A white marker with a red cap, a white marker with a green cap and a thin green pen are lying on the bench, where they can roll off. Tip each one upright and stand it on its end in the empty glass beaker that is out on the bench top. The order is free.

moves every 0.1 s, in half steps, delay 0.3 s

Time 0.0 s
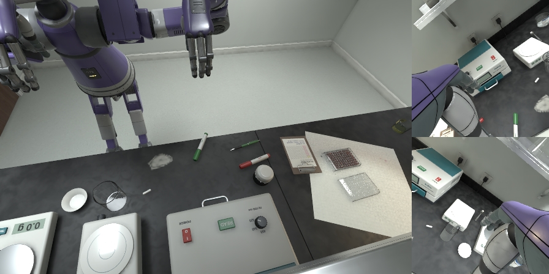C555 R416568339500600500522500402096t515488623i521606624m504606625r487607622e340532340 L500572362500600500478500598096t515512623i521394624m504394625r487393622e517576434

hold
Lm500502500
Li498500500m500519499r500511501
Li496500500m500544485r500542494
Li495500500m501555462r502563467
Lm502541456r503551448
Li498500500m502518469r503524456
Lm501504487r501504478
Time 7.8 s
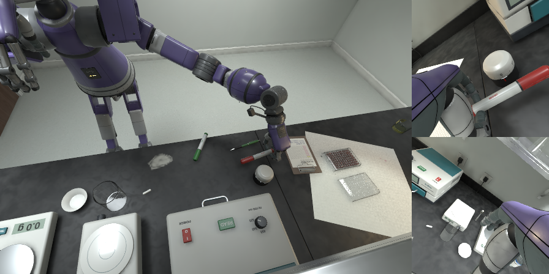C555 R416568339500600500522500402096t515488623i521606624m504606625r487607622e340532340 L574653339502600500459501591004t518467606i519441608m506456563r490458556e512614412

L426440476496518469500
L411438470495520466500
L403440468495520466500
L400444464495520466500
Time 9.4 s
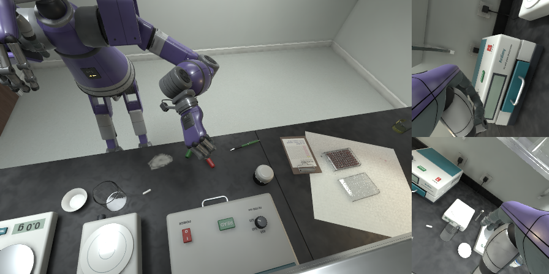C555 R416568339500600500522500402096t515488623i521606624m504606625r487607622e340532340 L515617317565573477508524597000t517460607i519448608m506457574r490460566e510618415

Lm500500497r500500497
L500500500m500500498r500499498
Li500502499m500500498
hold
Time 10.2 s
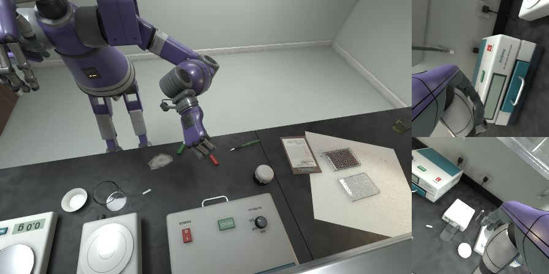C555 R416568339500600500522500402096t515488623i521606624m504606625r487607622e340532340 L515617317564573477508524597000t517460606i519449608m507457569r490459561e510618415

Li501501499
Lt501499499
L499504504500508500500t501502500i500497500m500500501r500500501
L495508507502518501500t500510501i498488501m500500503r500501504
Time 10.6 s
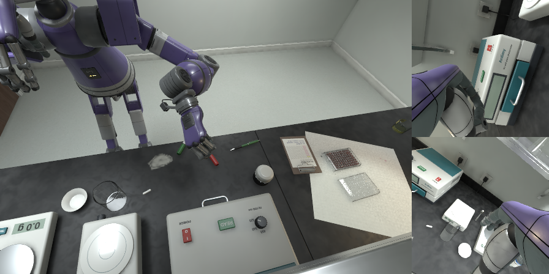C555 R416568339500600500522500402096t515488623i521606624m504606625r487607622e340532340 L515617317564573477508524597000t517460606i519449608m507457569r490459560e510618415

L493512513502530501500t499516501i497481501m500500505r500501505
L490516516502540501500t499515501i497483500m500500505r500501505
L487518519504548501500
L486520521506552502500t500503499r500500501e511456565
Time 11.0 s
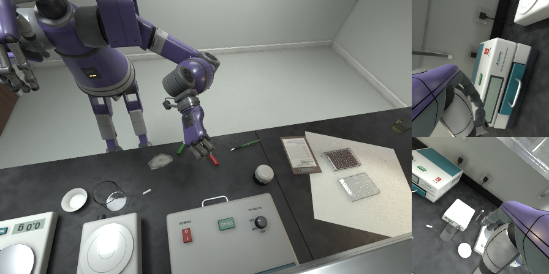C555 R416568339500600500522500402096t515488623i521606624m504606625r487607622e340532340 L514619318561573470519523595006t517469607i518438608m507457571r490460564e512615422

L486520522506554502500e505464553
L486522522508554503500e502474537
L484522522508554501500
L482524521510554501500
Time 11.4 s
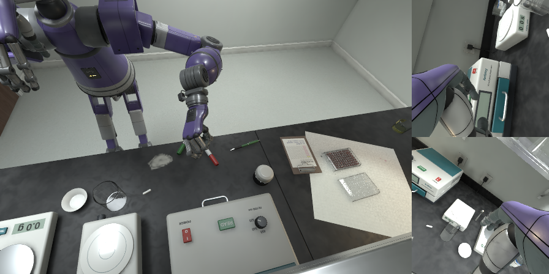C555 R416568339500600500522500402096t515488623i521606624m504606625r487607622e340532340 L511623322546575452553520582020t517478606i517428608m507457575r490460566e514606435

L481524523512554502500
L479522522512554502500
L477524524513554500500
L477526524515554499500
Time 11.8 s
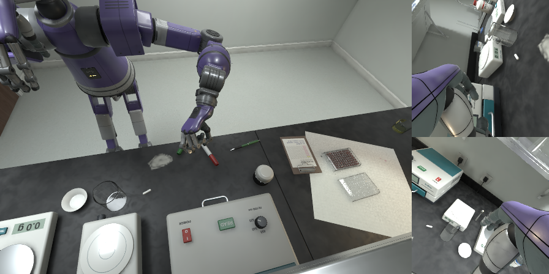C555 R416568339500600500522500402096t515488623i521606624m504606625r487607622e340532340 L506628326524579444581516557020t517478606i517428608m507457575r490460566e514604437

L474528525517552500500
L476528525520550499500
L474530525522550497500
L472534524525548494500
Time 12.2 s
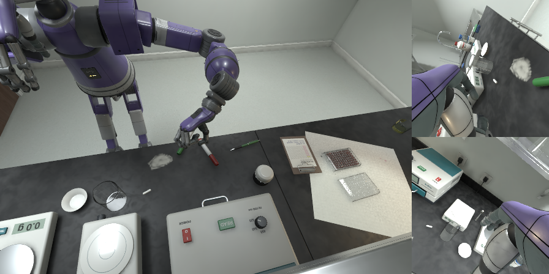C555 R416568339500600500522500402096t515488623i521606624m504606625r487607622e340532340 L500634331503585447597511523020t517478606i517428608m507457575r490460566e516600431

L471538522529546491500
L471542522531544490500
L472542518534540487500
L476542515533532484500
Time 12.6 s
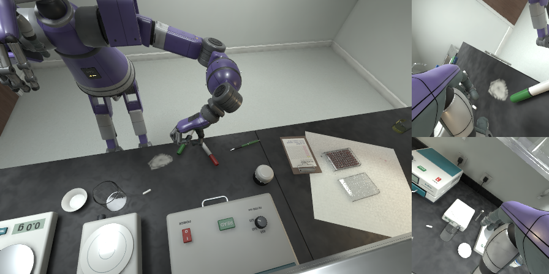C555 R416568339500600500522500402096t515488623i521606624m504606625r487607622e340532340 L494641337490593464599507490020t517478606i517428608m507457575r490460566e515606419

L479540512529524485500
L484538509524518485500e487510459
L490528505519512488500e492500469
L494520504514508490500e495496477
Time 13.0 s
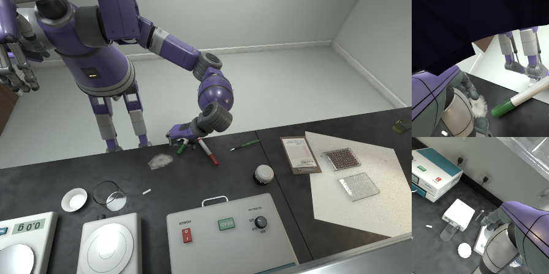C555 R416568339500600500522500402096t515488623i521606624m504606625r487607622e340532340 L490650341493599487595503469020t517478606i517428608m507457575r490460566e512611409

L497512503
hold
L500500500500500500500
hold
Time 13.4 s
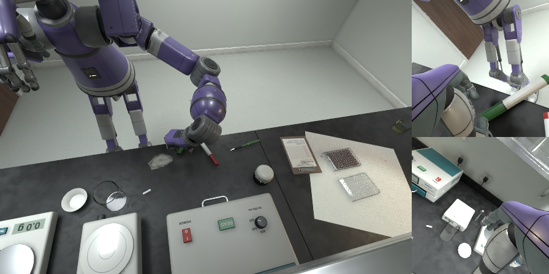C555 R416568339500600500522500402096t515488623i521606624m504606625r487607622e340532340 L488655343500600500592500461020t517478606i517428608m507457575r490460566e510612401

hold
L498514499
L498530499
L500536500
L502534501
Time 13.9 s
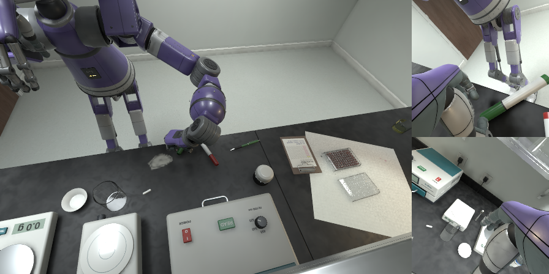C555 R416568339500600500522500402096t515488623i521606624m504606625r487607622e340532340 L488656343500600500592500461020t517478606i517428608m507457575r490460566e510613401

L500526500
L500516500
hold
L500502500
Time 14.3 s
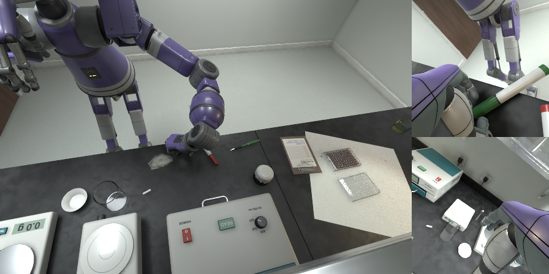C555 R416568339500600500522500402096t515488623i521606624m504606625r487607622e340532340 L488663343500600500592500461020t517478606i517428608m507457575r490460566e509615401

hold
hold
Lt500499500i500502500
Lt500495500i500505500
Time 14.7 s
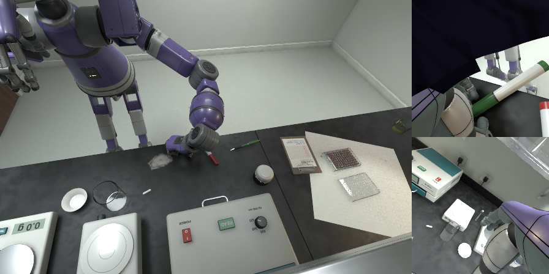C555 R416568339500600500522500402096t515488623i521606624m504606625r487607622e340532340 L488664342500600500592500461020t517478606i517428608m507457575r490460566e509616401

hold
Li500505500
Li501505500
Li501505500
Lt501498500i501505500
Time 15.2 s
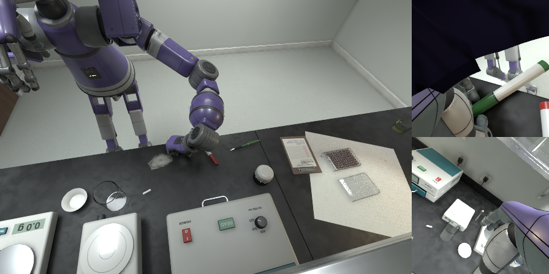C555 R416568339500600500522500402096t515488623i521606624m504606625r487607622e340532340 L488664342500600500592500461013t517473606i517433608m507457575r490460566e509616401

Lt500497500i500505500
Lt500496500i500505500
Lt500496500i500505500
Lt500499499i500502498m500500499
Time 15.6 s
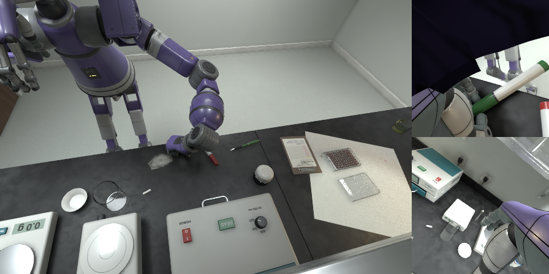C555 R416568339500600500522500402096t515488623i521606624m504606625r487607622e340532340 L488664342500600500592500461008t517471606i518439608m507457575r490460566e509616401

Lt501496498i501505497m500500497r500500497
Lt501493496i502507495
L500496500m500500497r500500497
L500490500t500493497i502510495m500500497r500500497
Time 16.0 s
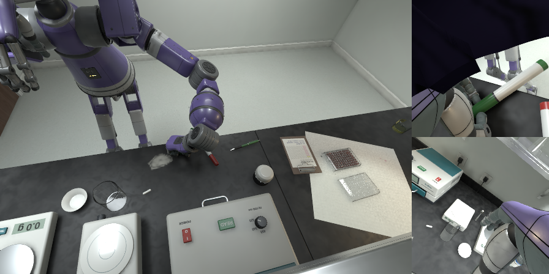C555 R416568339500600500522500402096t515488623i521606624m504606625r487607622e340532340 L488664342500600500592500461006t517470606i518441608m507457573r490460566e509616401

L500482500t500494498m500500497r500500497
L500478500i501510495m500500497r500500497
L501470498
L501466498m500500497r500499497e509480499
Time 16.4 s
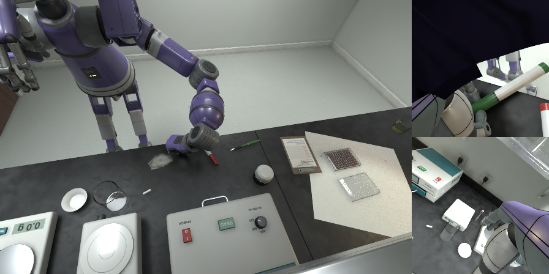C555 R416568339500600500522500402096t515488623i521606624m504606625r487607622e340532340 L488662343500600500592500461004t518468606i519440609m507457569r490460561e509615401

L500468500e511476500
L500474500m500500497r500499498e509478499
L500484500
Lm500499498r500499499
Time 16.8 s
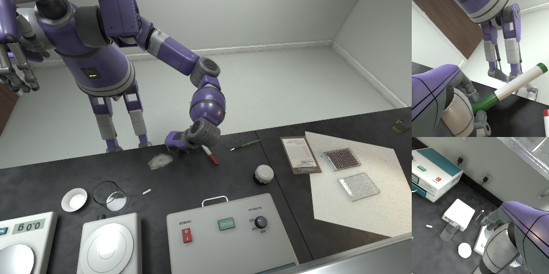C555 R416568339500600500522500402096t515488623i521606624m504606625r487607622e340532340 L488656342500600500592500461004t518468606i518440609m507457566r490459558e510611401

L500498500
hold
Lm500499499r499499499
L497486497494500504500
L492470493485500507500
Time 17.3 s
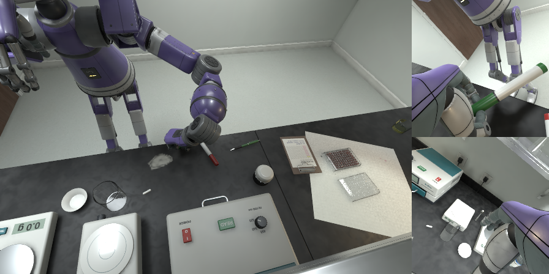C555 R416568339500600500522500402096t515488623i521606624m504606625r487607622e340532340 L488654342500600500592500461004t518468606i518440609m507456564r490458557e511610401

L486450486475498510500
L478438479468498512500
L468428470463500514500
L461424461460500516500
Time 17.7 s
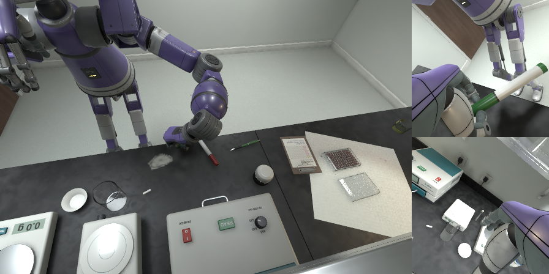C555 R416568339500600500522500402096t515488623i521606624m504606625r487607622e340532340 L487649341497600492592500461005t518468606i518440609m507455563r489457556e512609402

L452422449460498517500
L447424445459498519500
L444428442457500519500e495504485
L443434439458500517500
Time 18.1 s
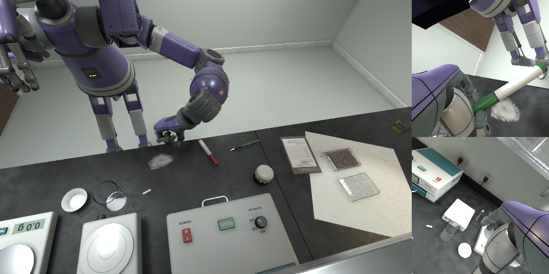C555 R416568339500600500522500402096t515488623i521606624m504606625r487607622e340532340 L478631331486592463593499462005t518468606i518440609m507455563r489457556e513606405

L442440437460498517500
L439444434457498519500
L439450434455500518500
L439456434455498518500
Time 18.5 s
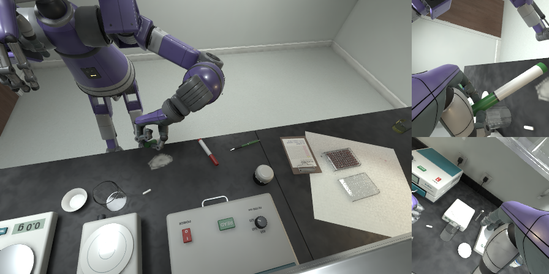C555 R416568339500600500522500402096t515488623i521606624m504606625r487607622e340532340 L467618319477577440593499463005t518468606i518440609m507455563r489457556e512607402

L440464436455498518500
L440470436453498519500
L447484445455498518500e463548478
L455494452458498517500
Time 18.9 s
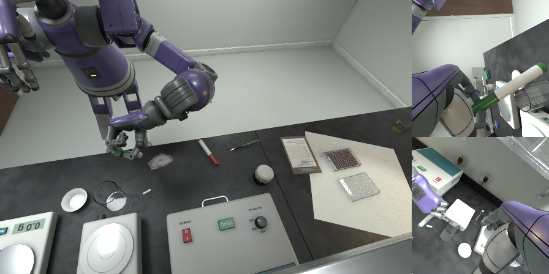C555 R416568339500600500522500402096t515488623i521606624m504606625r487607622e340532340 L452606302469546417593499464005t518468606i518440609m507455563r489457556e505616392

L469502463463498514500
L476506472467498514500
L485510484475500510500
L491510490483500507500
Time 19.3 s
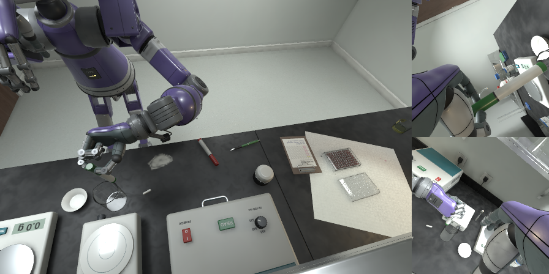C555 R416568339500600500522500402096t515488623i521606624m504606625r487607622e340532340 L443602291466515407594500465005t518468606i518440609m507455563r489457556e497626388

L496506494490500503500t499495498i502510494
hold
L500500500
hold
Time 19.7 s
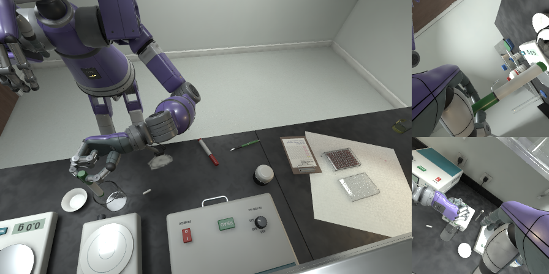C555 R416568339500600500522500402096t515488623i521606624m504606625r487607622e340532340 L440603288465501406594500465005t518468606i518440609m507455563r489457556e491633389

hold
L497502501504500495500
L495506502510500489500
L495532502510500489500
L498566499
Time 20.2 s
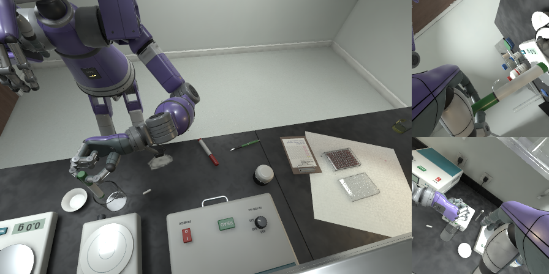C555 R416568339500600500522500402096t515488623i521606624m504606625r487607622e340532340 L440603288465501406594500465005t517467606i518440609m507455563r489457556e491632388

L501588496
L505592493
L504582495e481526519
L501568498e486518516
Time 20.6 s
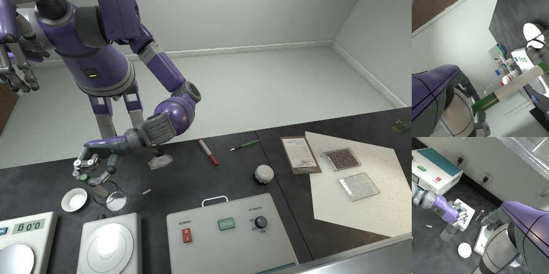C555 R416568339500600500522500402096t515488623i521606624m504606625r487607622e340532340 L439613288466507406594496465005t517467606i518440609m507455563r489457556e490635391

L500550500
L500536500
L501516498
L500506500
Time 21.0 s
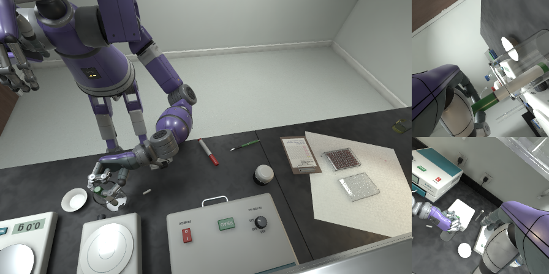C555 R416568339500600500522500402096t515488623i521606624m504606625r487607622e340532340 L440629288466507406594496465005t517467606i518440609m507455563r489457556e487640394

hold
hold
L500502500t500496499i502509495
L500500500t500498499i501504498
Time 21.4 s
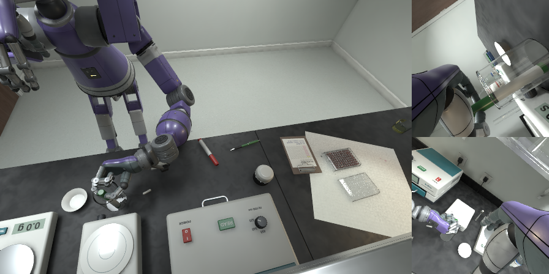C555 R416568339500600500522500402096t515488623i521606624m504606625r487607622e340532340 L440632288466507406594496465005t517467606i518440609m507455563r489457556e486640394

Lt500501500i500499500
hold
Lt500502500i499499500
Lt500503500i500498499
Lt500505500i500495499m500500501
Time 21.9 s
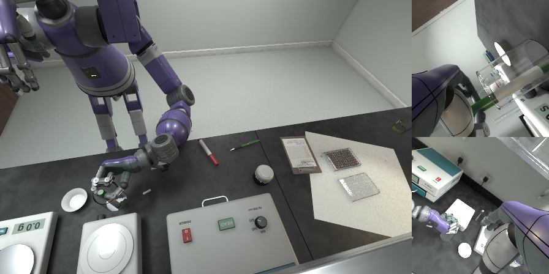C555 R416568339500600500522500402096t515488623i521606624m504606625r487607622e340532340 L440632288466507406594496465007t517469606i518438609m507455563r489457556e486640394

Lt500510501i499490499m500501505r500502505
L501490503t500507501m500502507r501503506
L504476506t500503500m500502508r501502507
L509460512504498501500m500500506r500501505
L514452515512494502500i500500499r500500504
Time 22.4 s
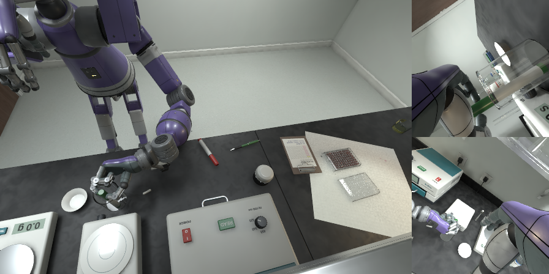C555 R416568339500600500522500402096t515488623i521606624m504606625r487607622e340532340 L440632288466507406594496465015t517474607i517433608m507455564r489457557e486640394

L529450521527486503500i500501500m500499502
L546454525539480503500
L563462533545478505500
L576470538545478505500e563432531
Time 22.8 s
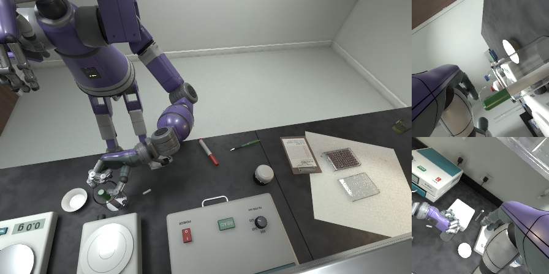C555 R416568339500600500522500402096t515488623i521606624m504606625r487607622e340532340 L442624290469513406595499468020t517478607i517428608m507456573r490460565e493635396

L585478541545478505500e559432538
L587486542542480507500e547438540
L592494546542480507500
L596502547543480505500
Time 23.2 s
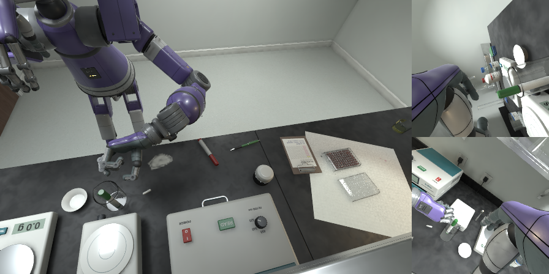C555 R416568339500600500522500402096t515488623i521606624m504606625r487607622e340532340 L455618297481539410598509484020t517478607i517429608m507456574r490460566e503625401

L595512544541480504500
L596518545541480504500
L593526542541482504500
L595532543541480504500
